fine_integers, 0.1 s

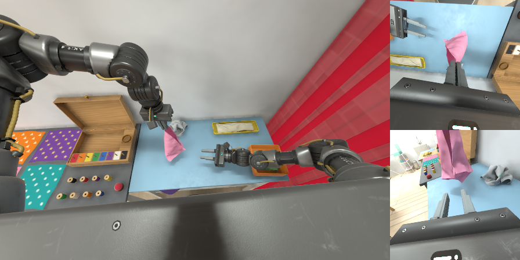R 396 -74 156, 28 92 -27, 96 -29 0, 29. L 453 100 364, 0 -10 -100, 18 98 -10, 2. Base. Head -5 57. Camera 120 -6 836, 54 -5 -84, -9 -100 0
39641,-7421,15597,-16499,-12283,-12461,2900,45337,10002,36418,2836,31163,-1557,234,0,0,0,-855,9953

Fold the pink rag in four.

39646,-7434,15587,-16499,-12280,-12460,2900,45356,9983,36393,2844,31169,-1553,403,-2,-1,-2,-830,9956
